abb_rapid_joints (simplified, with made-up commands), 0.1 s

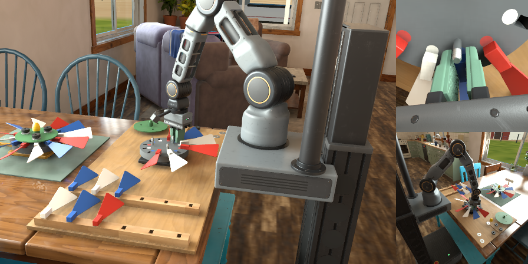R joints 31 36 124 0 19 89, 371 -184 833, 1 0 -100, 87 -50 1, 13. Torso joints 530. Base. Camera 78 1111 1353, 15 -92 -35, -98 -18 4
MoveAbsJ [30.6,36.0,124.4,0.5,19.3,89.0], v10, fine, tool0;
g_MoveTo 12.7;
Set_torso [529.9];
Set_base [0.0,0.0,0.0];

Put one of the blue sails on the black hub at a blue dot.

g_MoveTo 27.7;
